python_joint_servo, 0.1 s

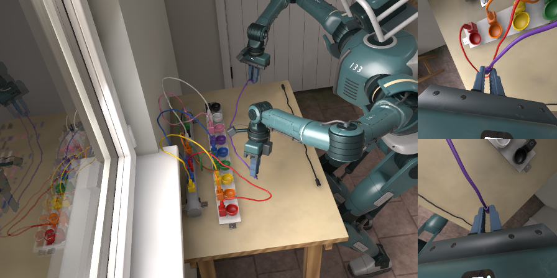R joints 121 61 -119 120 -83 79 4, 408 -264 145, 11 -1 -99, 77 -63 9, 11. L joints 113 42 -115 105 -92 84 30, 487 236 136, 18 23 -96, -48 -83 -29, 12. Torso joints 295. Base. Camera 601 1213 1182, 1 -74 -67, -99 9 -11
right.servo_j([2.120, 1.070, -2.073, 2.098, -1.454, 1.377, 0.077])
right.gripper.move(0.011)
left.servo_j([1.968, 0.739, -2.005, 1.833, -1.606, 1.460, 0.516])
left.gripper.move(0.012)
torso.move(0.295)
base.move(0.000, 0.000, 0.000)

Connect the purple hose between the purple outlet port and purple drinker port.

right.servo_j([2.090, 1.072, -2.043, 2.039, -1.441, 1.281, 0.120])
right.gripper.move(0.000)
left.servo_j([1.944, 0.685, -1.981, 1.743, -1.625, 1.392, 0.630])
left.gripper.move(0.000)
